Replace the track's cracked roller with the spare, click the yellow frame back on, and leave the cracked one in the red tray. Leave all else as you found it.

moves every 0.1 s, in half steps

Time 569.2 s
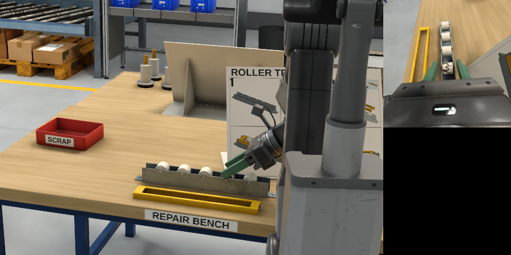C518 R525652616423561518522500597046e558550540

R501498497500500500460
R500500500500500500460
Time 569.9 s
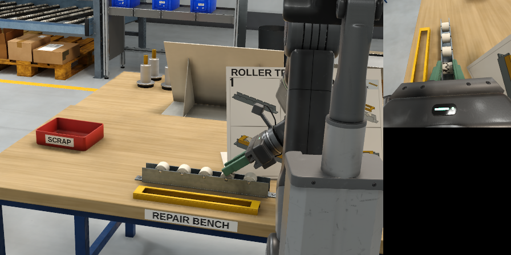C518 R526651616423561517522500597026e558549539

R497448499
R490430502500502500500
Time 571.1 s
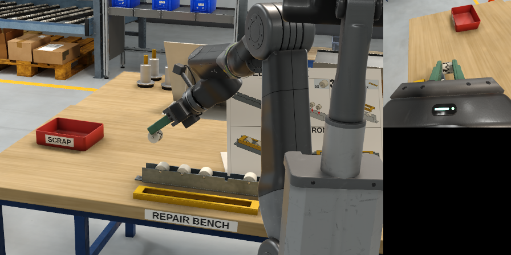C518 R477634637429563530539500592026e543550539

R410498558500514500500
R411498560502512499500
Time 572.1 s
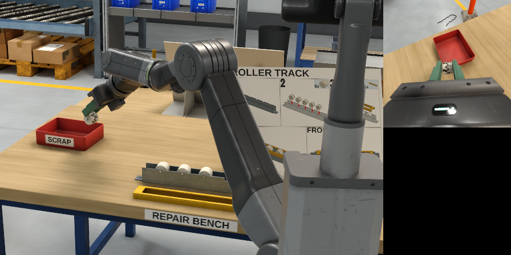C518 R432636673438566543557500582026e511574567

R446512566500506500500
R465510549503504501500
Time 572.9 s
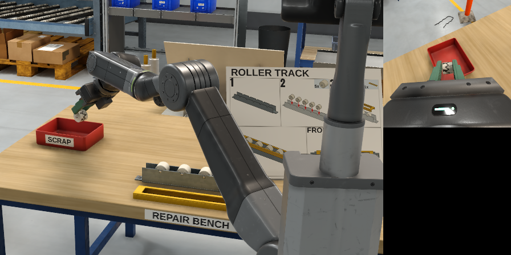C518 R423638685440565546561500579026e502587576

R504496500
hold
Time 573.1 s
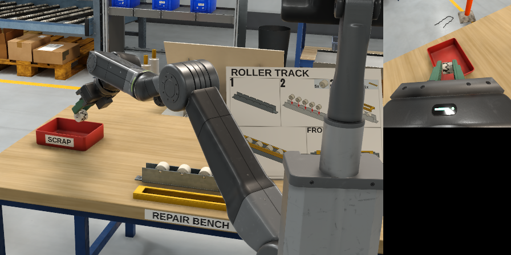C518 R423638685440565546561500579026e503587576

R504496500
R504496498
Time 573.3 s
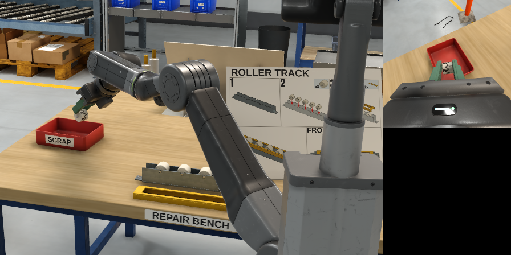C518 R423638685440565546561500579026e503587576

hold
hold
R489510505
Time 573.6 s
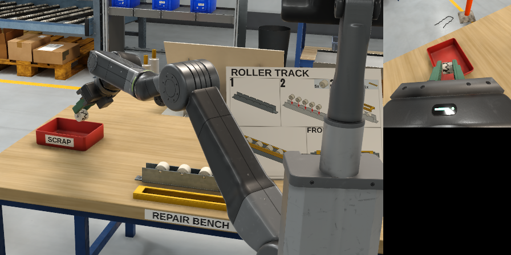C518 R424638685440565546561500579026e503587576

R475524512
R471542513
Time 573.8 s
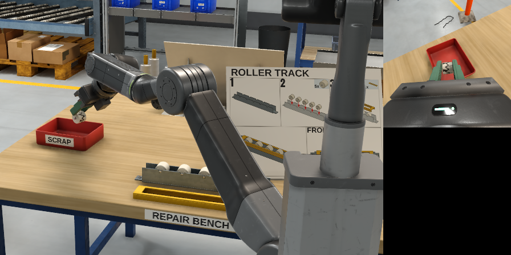C518 R421641686440566546561500579026e500591578

R475550512
R485552507
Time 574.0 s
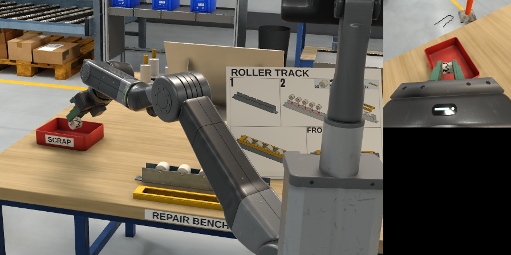C518 R418646688440566546561500579026e498595580

R496546502
R503534497500498500500
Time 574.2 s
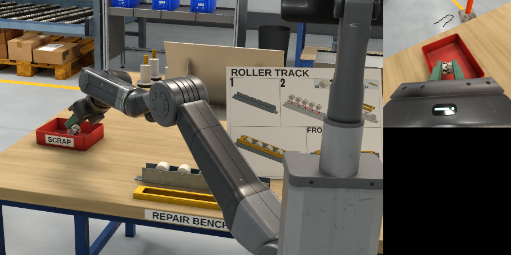C518 R417652689440565546561500580026e497597581

R503526497500498500520
R502514499
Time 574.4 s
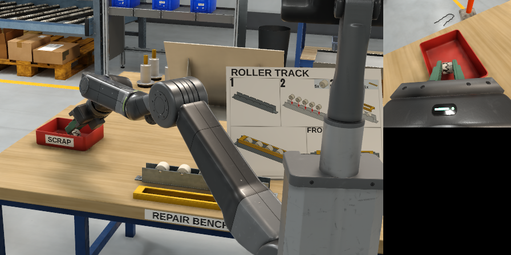C518 R417655688440566545560500580026e497598581

R502504499
hold
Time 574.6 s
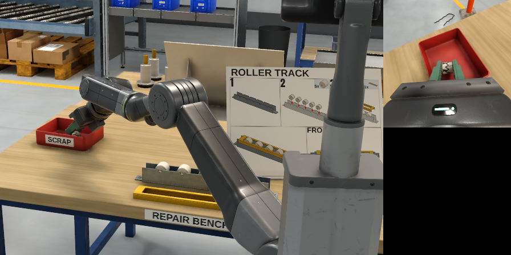C518 R417656688440565545560500580029e497599582

hold
hold
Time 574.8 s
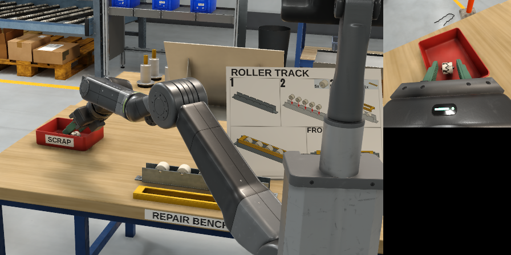C518 R417656688440566545560500580046e497599582

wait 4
R501496497
hold
hold
hold
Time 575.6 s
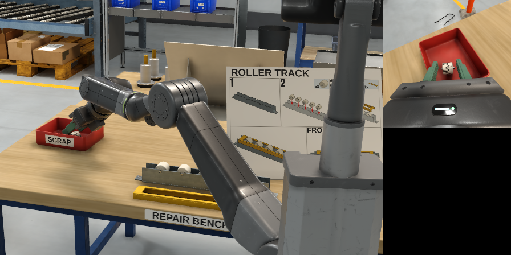C518 R417656688440566545560500580046e497599582

R506474495
R511448491
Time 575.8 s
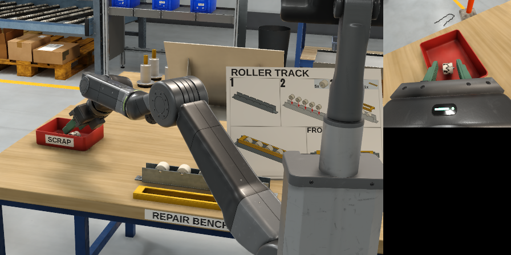C518 R417652688439565545560500580046e497598581

R520424482
R532416474
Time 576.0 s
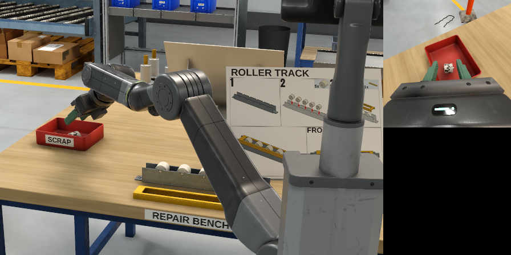C518 R420644686439565545560500580046e499593579

R553426458500498500500
R571448444500496500500
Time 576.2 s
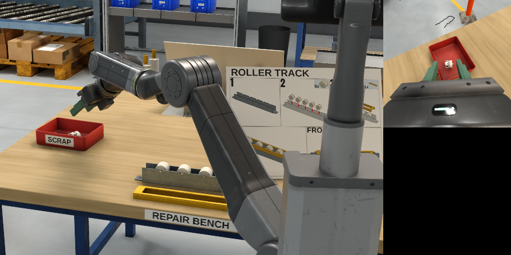C518 R426637681439565545559500581046e504584575

R581462437500494500500
R584470438500494500500
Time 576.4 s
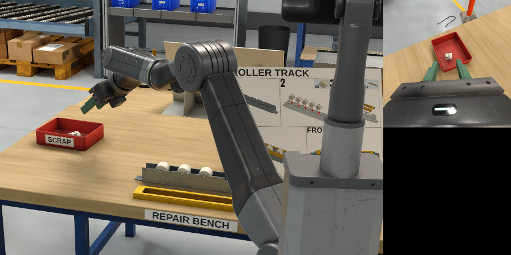C518 R435633674438565544557500582046e511575568

R586474439500494500500
R589478440500494500500
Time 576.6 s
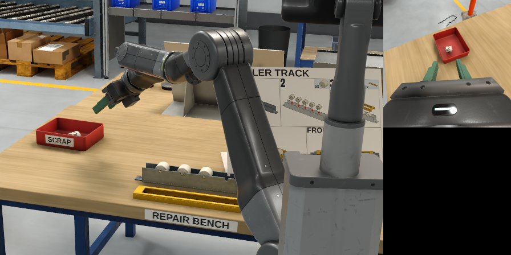C518 R444631667437565543556500583046e518567562

R589480440500492500500
R590482442500492500500
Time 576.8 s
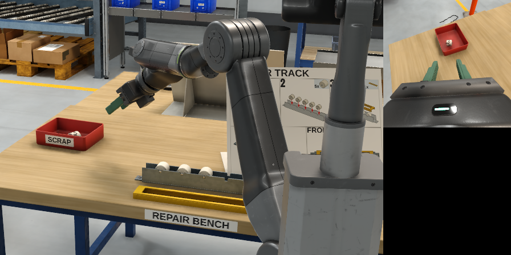C518 R454629661435564541553499585046e525561556

R591484443498492501500
R593486444498492501500
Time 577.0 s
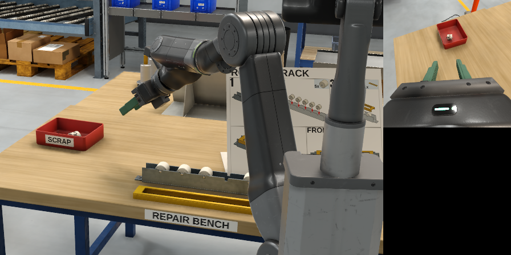C518 R464627654434564539551500586046e532556551

R594488446500492500500
R594490446500492500500
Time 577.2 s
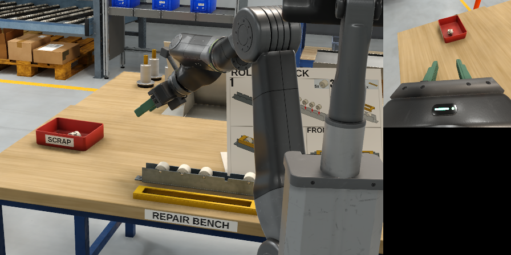C518 R474626649433564538549500587046e538553545

R594492446500492500500
R595494448500492500500
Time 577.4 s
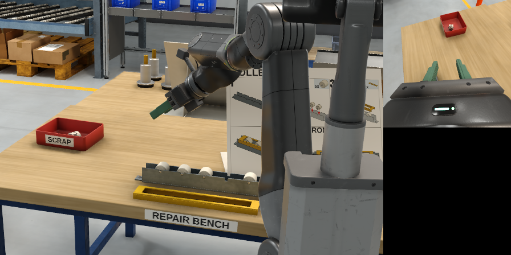C518 R484625643431563536546500589046e543550539

R596496450500490500500
R597496452500490500500
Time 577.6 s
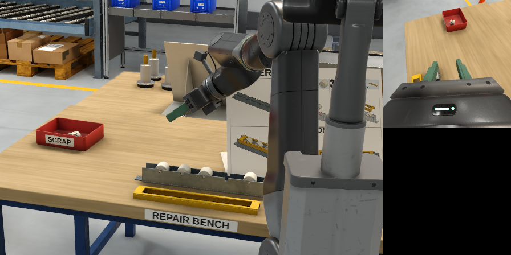C518 R495625637430563534543499590046e548548534

R597498452500492500500
R597500452498492501500
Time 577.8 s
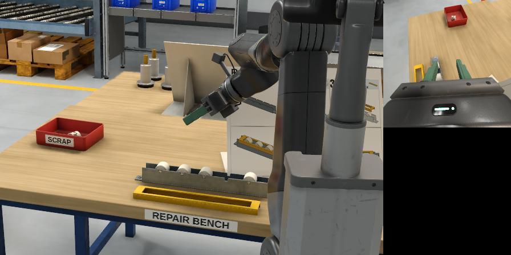C518 R505625632429563532541499591046e551547529

R598502454497492499500
R599504457500492500500
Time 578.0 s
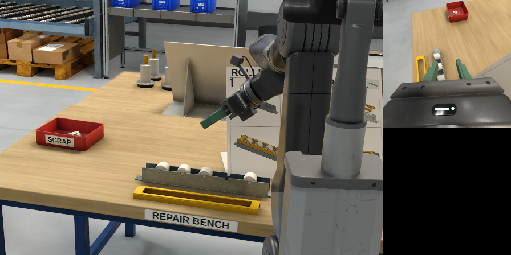C518 R516625626428563530538500592046e554546526

R599508457500492500500
R599510457500492500500
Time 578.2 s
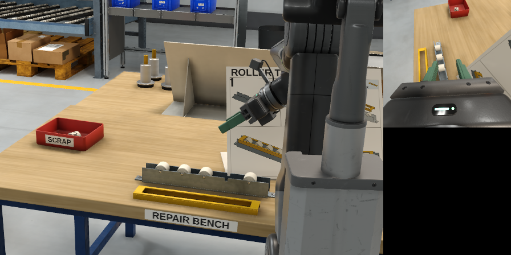C518 R524626623427562529536500593046e556546523

R600510459500492500500
R601512461500492500500
